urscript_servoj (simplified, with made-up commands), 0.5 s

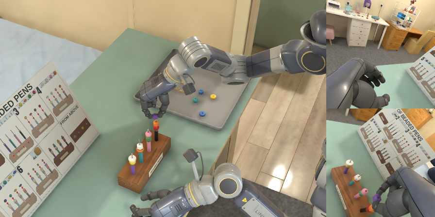R joints 25 55 -50 102 33 -98 28, 530 -102 190, 0 0 -100, 97 23 0, 6, tips 15 30 125, 16 58 126, 6 44 68, -10 41 60, -22 40 55. L joints 56 11 -71 121 -22 -70 100, 526 191 160, 73 -37 -57, -45 -89 0, 25, tips 15 -27 124, 21 -66 125, 4 -67 125, -12 -67 122, -27 -69 109. Torso joints 628. Base. Camera 393 808 1111, 9 -71 -70, -99 -12 0
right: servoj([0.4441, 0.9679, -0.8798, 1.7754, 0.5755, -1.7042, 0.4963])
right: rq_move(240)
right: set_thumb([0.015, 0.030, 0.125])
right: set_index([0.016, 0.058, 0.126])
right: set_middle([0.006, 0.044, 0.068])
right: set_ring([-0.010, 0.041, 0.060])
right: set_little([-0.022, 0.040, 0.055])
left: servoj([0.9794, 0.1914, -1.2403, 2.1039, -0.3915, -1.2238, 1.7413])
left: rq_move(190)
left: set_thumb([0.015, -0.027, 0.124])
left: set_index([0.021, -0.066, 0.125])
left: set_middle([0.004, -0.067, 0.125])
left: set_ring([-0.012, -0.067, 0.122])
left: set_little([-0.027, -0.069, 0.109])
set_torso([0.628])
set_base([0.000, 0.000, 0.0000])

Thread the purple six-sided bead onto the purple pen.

right: servoj([0.1243, 1.0924, -0.8809, 1.4629, 0.5044, -1.5888, 0.6168])
right: rq_move(255)
right: set_thumb([0.016, 0.037, 0.123])
right: set_index([0.017, 0.053, 0.124])
right: set_little([-0.021, 0.040, 0.055])
left: servoj([0.9816, 0.1876, -1.2420, 2.1045, -0.3934, -1.2212, 1.7392])
left: rq_move(189)
left: set_index([0.021, -0.067, 0.125])
